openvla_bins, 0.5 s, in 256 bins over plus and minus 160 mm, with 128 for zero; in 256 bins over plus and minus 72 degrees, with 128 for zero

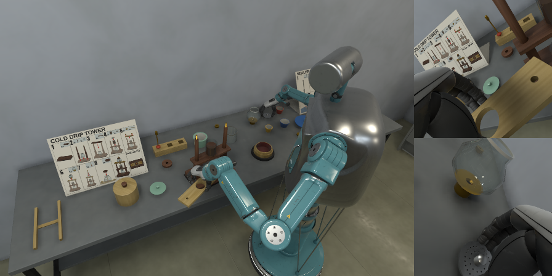R 424 -162 1862, -2 76 65, -100 -8 6, 51, tips 15 12 125, 21 78 125, 4 78 125. L -28 199 1119, -2 76 65, 79 42 -46, 53, tips 15 -12 124, 21 -80 126, 4 -80 125. Base. Camera 1104, 2 -76 -65

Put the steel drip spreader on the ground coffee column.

122 68 88 128 129 129 98 128 128 128 128 128 128 128 128 128 128 128 128 128 128 128 102 128 128 128 128 128 128 128 128 128 128 128 128
